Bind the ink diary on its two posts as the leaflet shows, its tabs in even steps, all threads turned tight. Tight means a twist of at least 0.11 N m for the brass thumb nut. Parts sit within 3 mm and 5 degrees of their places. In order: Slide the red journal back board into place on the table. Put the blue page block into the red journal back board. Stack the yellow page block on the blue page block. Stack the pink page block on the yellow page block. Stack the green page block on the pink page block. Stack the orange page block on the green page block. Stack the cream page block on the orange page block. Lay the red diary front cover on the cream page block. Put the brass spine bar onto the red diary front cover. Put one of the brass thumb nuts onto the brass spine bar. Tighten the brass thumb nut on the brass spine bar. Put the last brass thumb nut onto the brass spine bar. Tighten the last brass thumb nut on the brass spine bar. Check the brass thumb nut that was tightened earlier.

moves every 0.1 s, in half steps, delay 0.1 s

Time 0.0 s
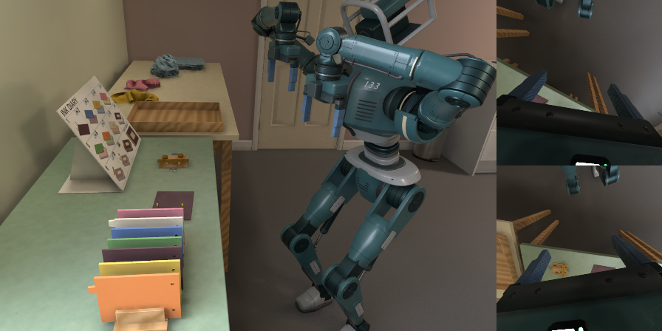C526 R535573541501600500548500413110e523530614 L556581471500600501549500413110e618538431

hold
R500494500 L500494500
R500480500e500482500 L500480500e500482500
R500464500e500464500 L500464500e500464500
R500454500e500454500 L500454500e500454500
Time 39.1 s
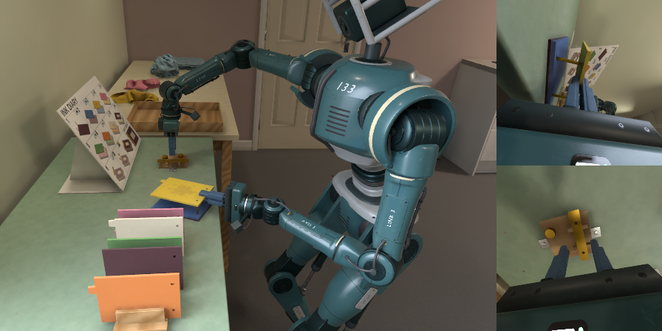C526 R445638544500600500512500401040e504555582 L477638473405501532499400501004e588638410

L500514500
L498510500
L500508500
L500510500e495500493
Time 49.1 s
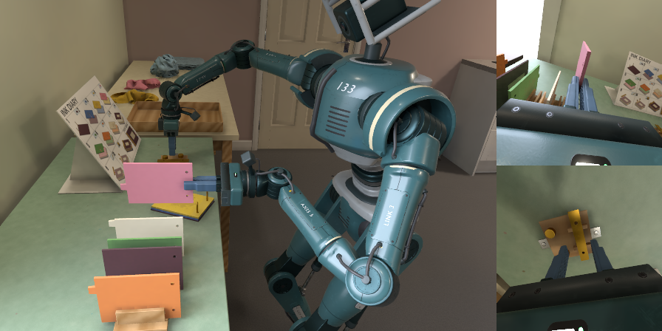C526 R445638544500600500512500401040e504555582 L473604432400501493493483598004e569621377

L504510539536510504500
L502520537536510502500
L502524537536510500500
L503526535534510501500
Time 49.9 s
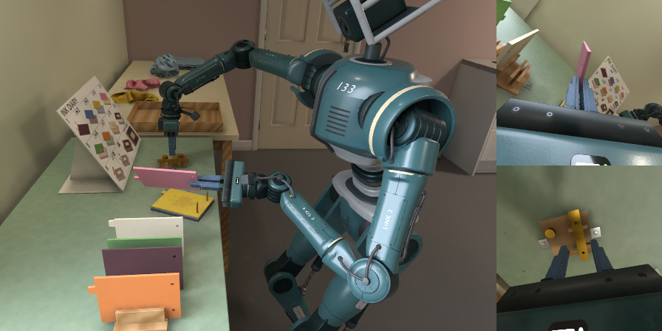C526 R445638544500600500512500401040e504555582 L474613448400501508506434575004e575630388

L504524537535510497500
L502526537535510495500
L503526535535510495500
L503526535535510495500
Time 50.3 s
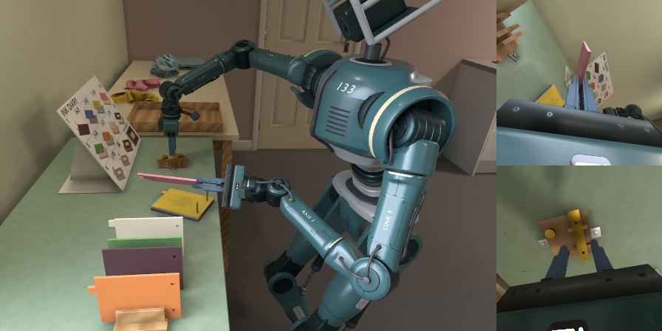C526 R445638544500600500512500401040e504555582 L475619456401501515508417555004e579633394

L503524535535510495500
L503524535535510493500
L505526535536510492500
L503524535534510491500
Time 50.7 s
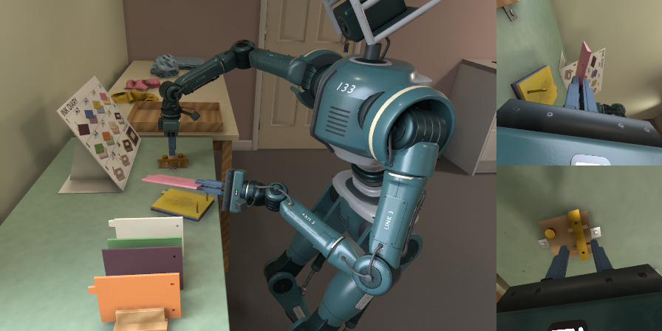C526 R445638544500600500512500401040e504555582 L476625464403500523507405530004e583636401

L503524535533510493500e510506524
L503526533532510493500e508506524
L503528531530508493500e514506527
L503526521521506493500e516506529
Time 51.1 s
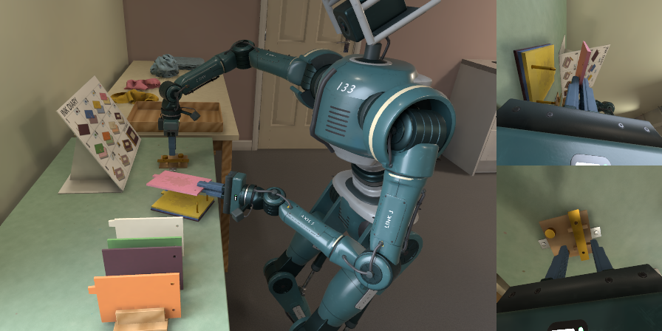C526 R445638544500600500512500401040e504555582 L476630471404500529502400506004e585638407

L502528512513504496500e518506525
L501524506e513504518
L500516502e508502511
L500506500e505500505
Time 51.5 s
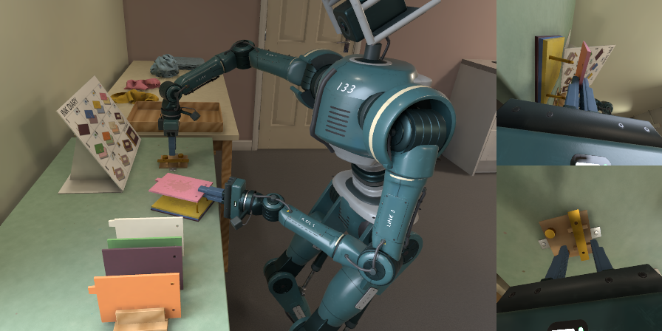C526 R445638544500600500512500401040e504555582 L477635473405500531500400500004e588638410

Le502500502
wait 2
L500500500
L500504498
L502508498500502498500
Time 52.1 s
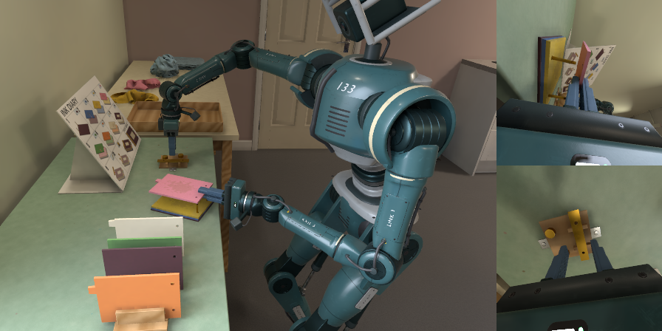C526 R445638544500600500512500401040e504555582 L477636473405500531500400500004e588638411

L502508500498502498500
L500508500
L500510500e499500496
L502510500
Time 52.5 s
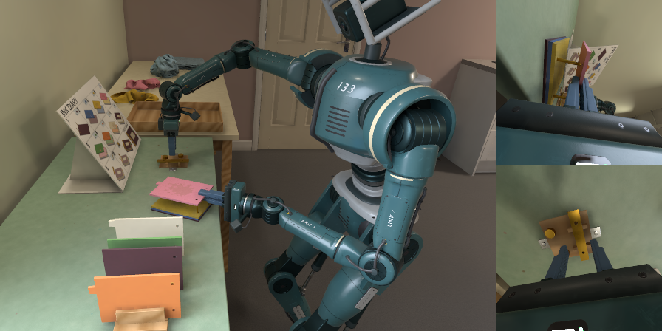C526 R445638544500600500512500401040e504555582 L477638473405501532499400501004e588638410

L500510500
L500512500
L500516500e497500493
L500520500
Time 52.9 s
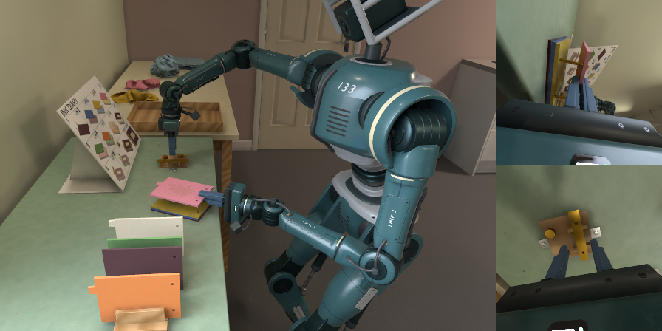C526 R445638544500600500512500401040e504555582 L477638473405500532500400499004e588638410

L500524500
L500500500500500500500
L500500500496500497500
hold
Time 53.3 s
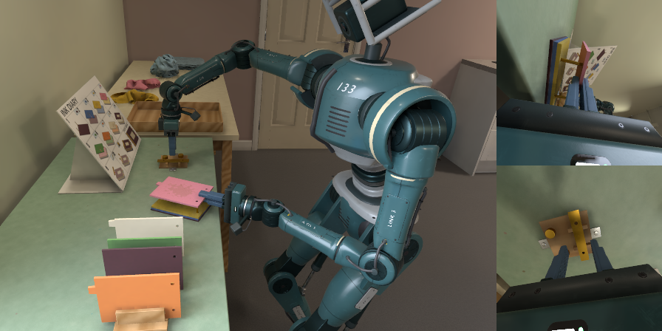C526 R445638544500600500512500401040e504555582 L477638473405499532500400498004e589638411

hold
hold
hold
L500498500498500500500
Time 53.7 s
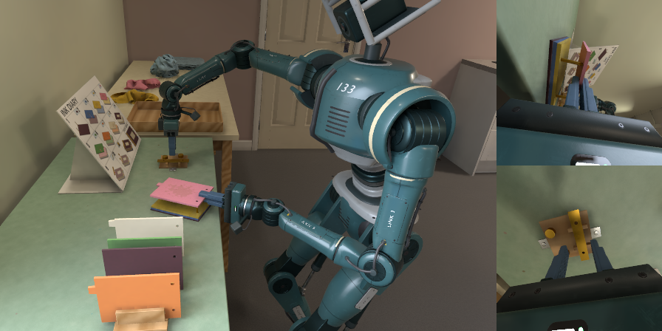C526 R445638544500600500512500401040e504555582 L477639473405501532499400500004e588638409

L500494500
L500488500500502500500
L500486500500502500500
L500488500
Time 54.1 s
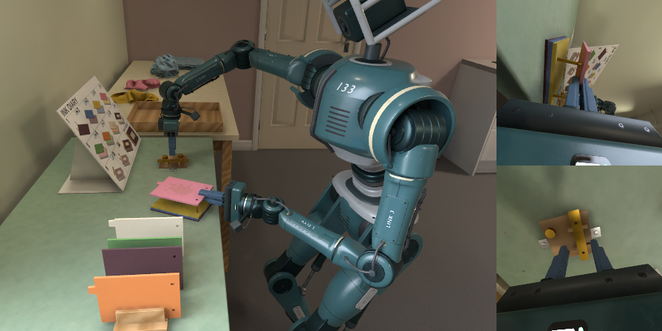C526 R445638544500600500512500401040e504555582 L477637472405501533499400501004e586638407

L500492500
L500494500500500500500
hold
hold
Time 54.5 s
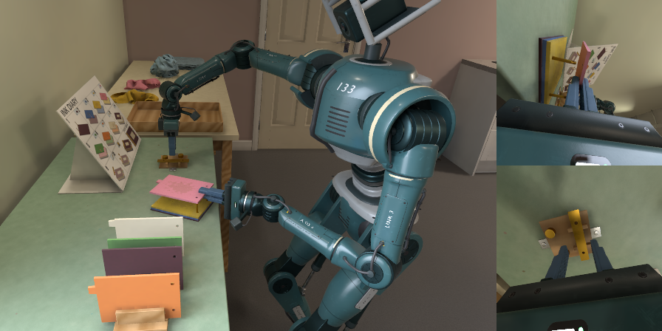C526 R445638544500600500512500401040e504555582 L477636473405502533499400501004e586638406

hold
L500502500
L500504500
L500506500
L500508500
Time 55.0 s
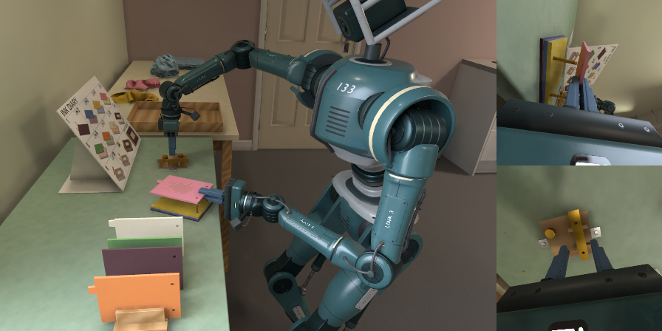C526 R445638544500600500512500401040e504555582 L477636473405502533499400501004e586638407

L500510500
L500510500
L500510500
L500510500
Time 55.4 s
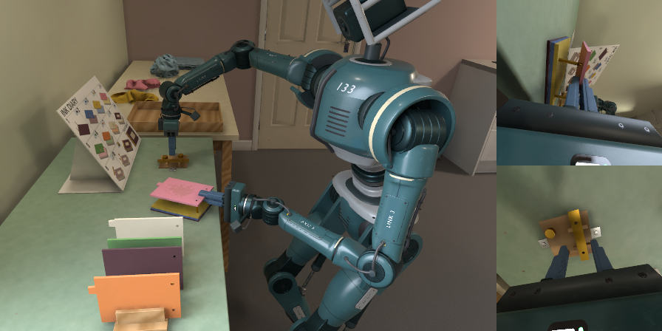C526 R445638544500600500512500401040e504555582 L477639472405502533499400501004e587638408

L500510500
L500510500
L500508500
L500508500
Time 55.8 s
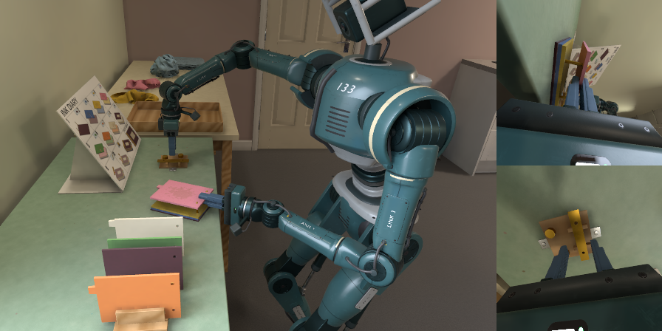C526 R445638544500600500512500401040e504555582 L477641473405502533498400501004e588638410

hold
L500502500
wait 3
L500502500
L500506500
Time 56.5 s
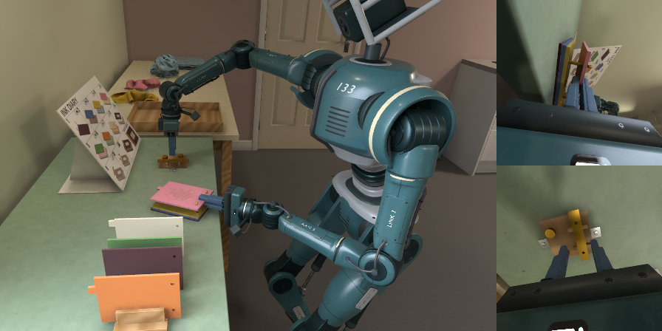C526 R445638544500600500512500401040e504555582 L477642473405502533498400501004e589638410

L500508500
L500508500500500500510e495498495
L500504500500500502509e493498491
hold
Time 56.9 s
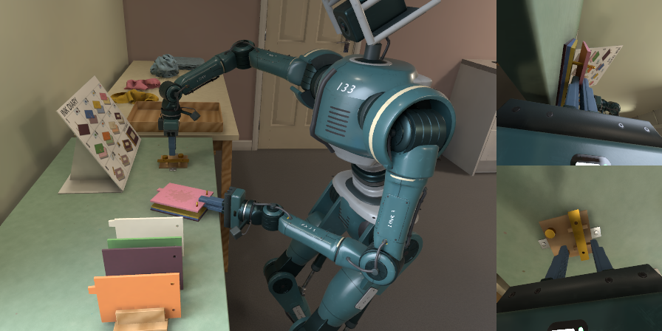C526 R445638544500600500512500401040e504555582 L477643473406502533498400501007e589638410

L500500500500500500500
hold
L507500497
L513498494
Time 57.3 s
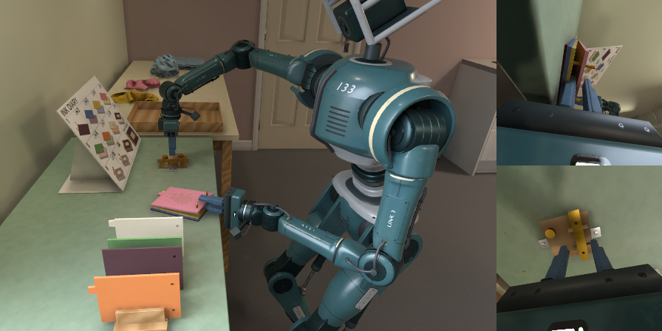C526 R445638544500600500512500401040e504555582 L477643472405501533499400501013e588638409

L524496488496498501500
L531490481491498503509
L531478472485496506500
L526470466476492508500
